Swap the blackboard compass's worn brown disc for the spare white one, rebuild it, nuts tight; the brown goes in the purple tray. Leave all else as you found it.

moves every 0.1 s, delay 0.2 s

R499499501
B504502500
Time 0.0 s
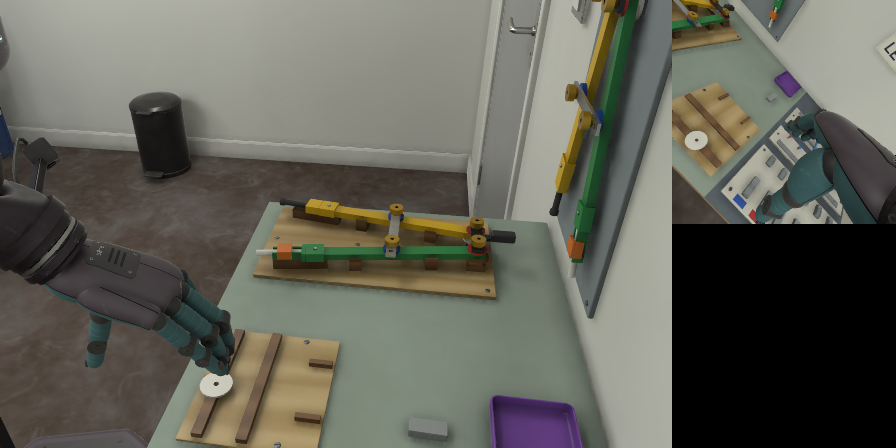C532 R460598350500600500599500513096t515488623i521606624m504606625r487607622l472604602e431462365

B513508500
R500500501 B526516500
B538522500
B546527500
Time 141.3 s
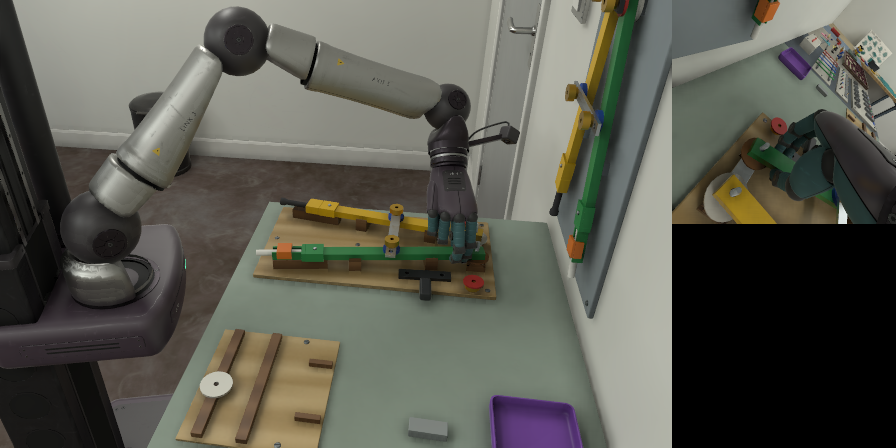C532 R551638446500600491501491400017t515530624i523562625m507562625r490540560l479539554e464559470

R499498499502500500500
R499496498504500499500r500501498l500501499
R499492498506500497500
R498489497507499496500
R498486498507499495500i499489496r500501499l500501499
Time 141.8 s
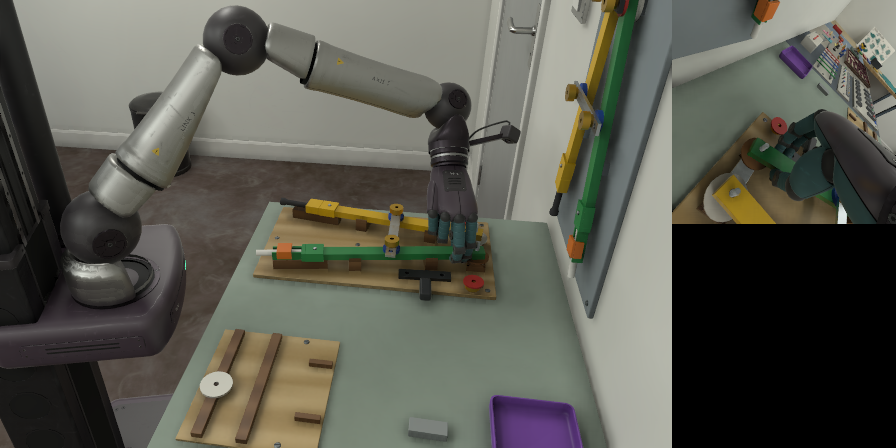C532 R551637446500600494501494400017t515530624i523562625m507562625r490542557l479540552e464559469

R498483498506499495500
R498483498504500494500
R498485498503500495500
R499489499502500496500
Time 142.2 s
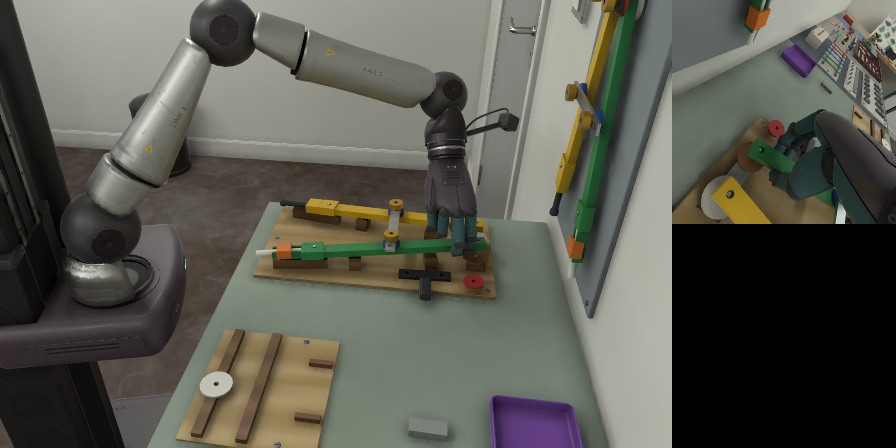C532 R550633446506600501501501400016t515529624i524561625m507561625r490543556l478541551e460554466

hold
hold
hold
R498499503501498500500
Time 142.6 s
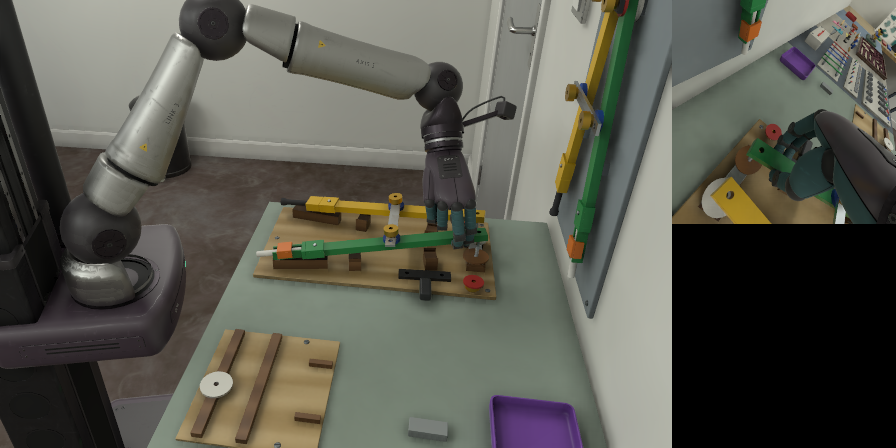C532 R550630446510599503501503400016t515529624i524561625m507561625r490543556l478541551e457552465

R497499508501497500500
R495499515501494500500
R494500519500492501500
R495504518500493502500
R497510514500495504500
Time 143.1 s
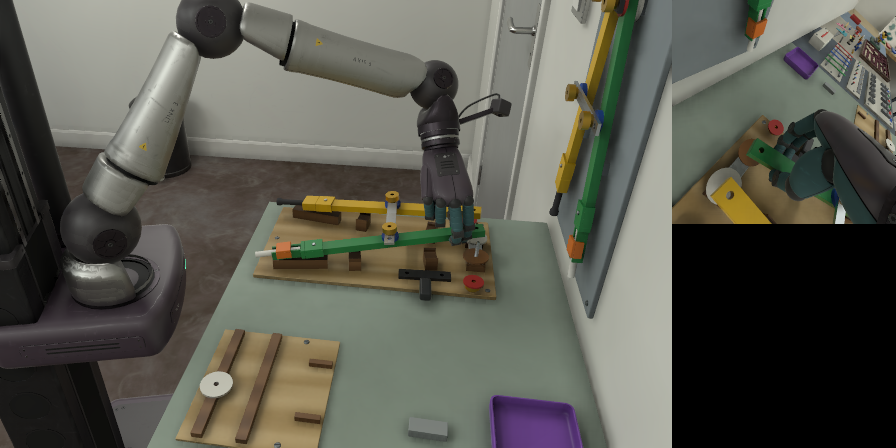C532 R550630449510599504506503400016t516529625i524561625m507561625r490543556l478541551e456551465

R499513507498497505500
R500514504495499506500
R500511502492500506500t502527490m499490496l500501500
R500508502490500505500
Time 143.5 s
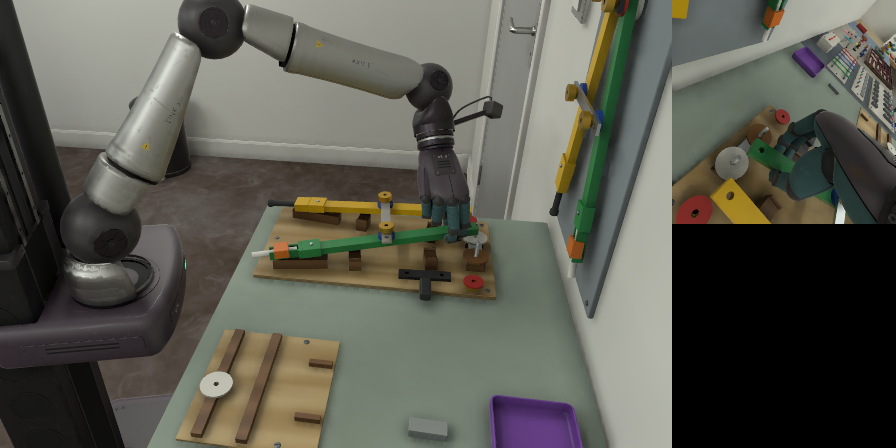C532 R549633454505600502512501401016t515529625i524561625m507561625r490543556l478541551e456552467

R499505501492500503500
hold
hold
hold
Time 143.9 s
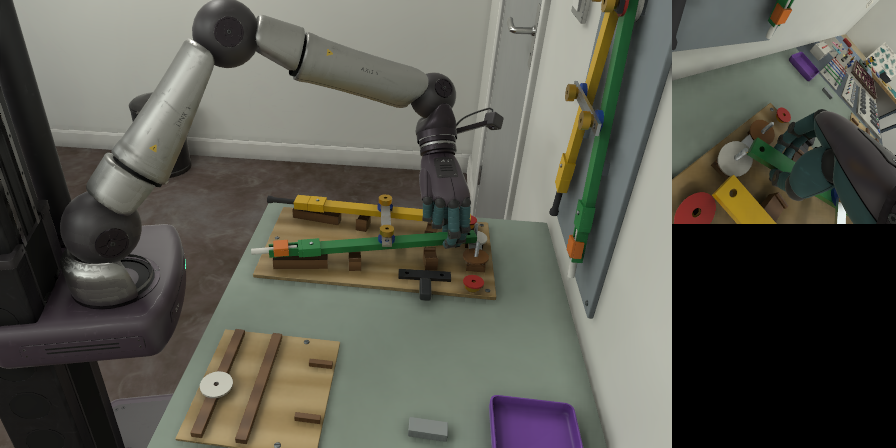C532 R549636454500600492512492401016t515530624i524562625m507562625r490543556l478542551e460557472

hold
Rt501513496i499494498m499494497
Rt500499500i500499500m500499500
Rt500498500i500502500m500502500
Rt500496500i500504500m500504500
Rt500496500i500506500m500506500r500499502l500499501
Rr500498504l501498505
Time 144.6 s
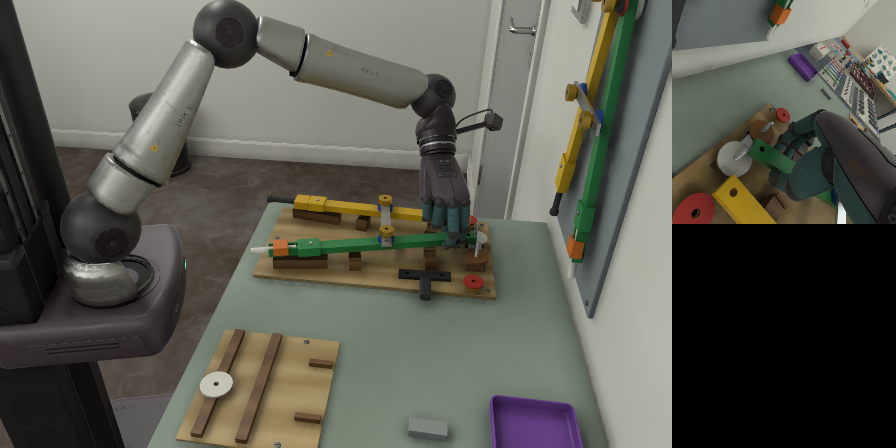C532 R548636454500600491512491401020t515528624i524563625m507563626r490543556l478542551e460557472

Rt500499500i500502500m500502500r500499503l500499503
Rr500499506l501499505
R500495499t500498500i500503500m500503500r500499505l501499504
R500487499500499500500
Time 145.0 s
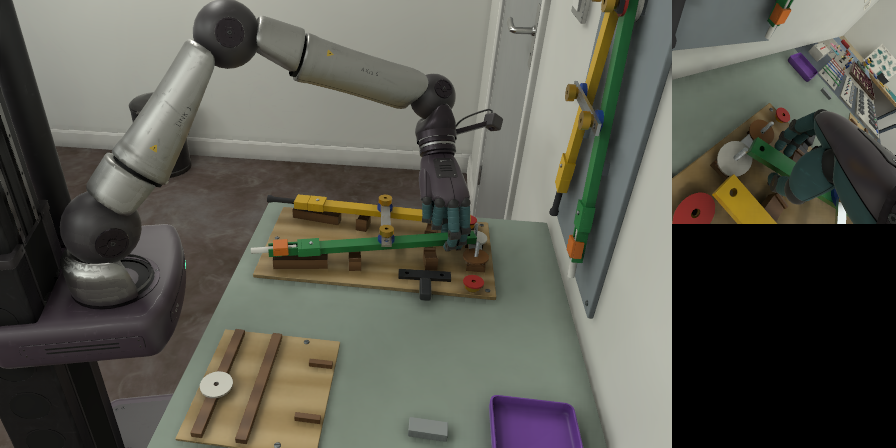C532 R548636454500600491512491401029t515525624i524568625m507568626r490541560l478540555e460557472

R501479497500491500500t500489500i500511500m500511500r500500502l500499502
R504477494501478500500r500500502
R506481492502467500500t500492500l500500501
R508488491503459500500
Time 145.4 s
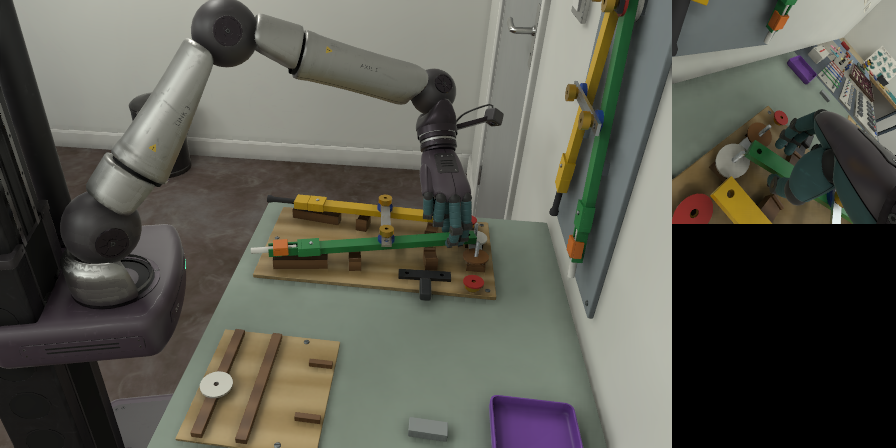C532 R549633454500600491514491401036t515521624i524573625m507573626r490540564l479539558e459556471

R509495491503456500500
R510498491503455501500
R510499491503455501500
R510499490502455501500
